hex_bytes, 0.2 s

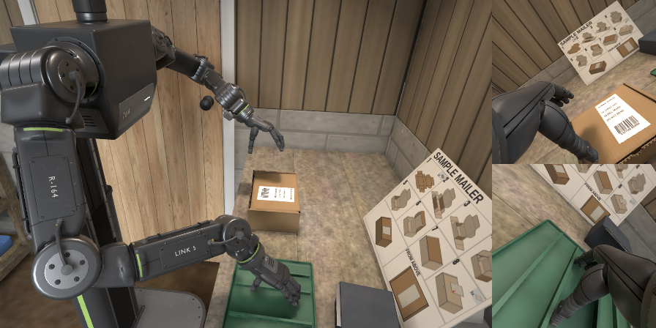R 76 605 482, 1 100 0, 98 -1 -18, 81, tips 13 -10 103, 17 86 105, 3 90 105, -10 90 102, -24 88 86. L 70 428 873, 16 97 -20, -97 18 13, 81, tips 13 11 103, 18 -90 104, 3 -89 106, -11 -90 102, -23 -87 86. Base. Camera 1440, 1 48 88, 100 -2 0

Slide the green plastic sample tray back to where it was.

9187EA807800800800000800800800800800800800800800800800800800800800800800800800800800000800800800800800800800800800800800800800800800800800800
